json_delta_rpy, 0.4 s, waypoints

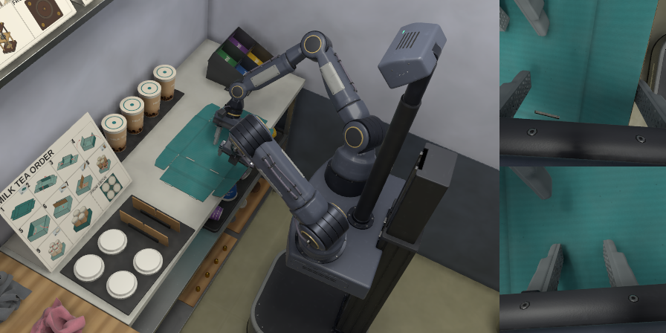R 539 -146 18, 4 47 -88, 100 -7 1, 43. L 456 -78 37, 22 -27 -94, -97 3 -24, 110. Base. Camera 6 1114 1564, 20 -60 -77, -91 -41 9

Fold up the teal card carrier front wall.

{"right": {"position": {"x": -4.5, "y": 0.2, "z": -9.3}, "rotation": {"roll": -0.4, "pitch": 0.5, "yaw": 0.2}, "grip": 0.40}, "left": {"position": {"x": 29.2, "y": -1.9, "z": 24.9}, "rotation": {"roll": -0.5, "pitch": -0.4, "yaw": 0.1}}, "base": {"forward": 0.2, "left": 0.0, "turn_left": 0.0}}
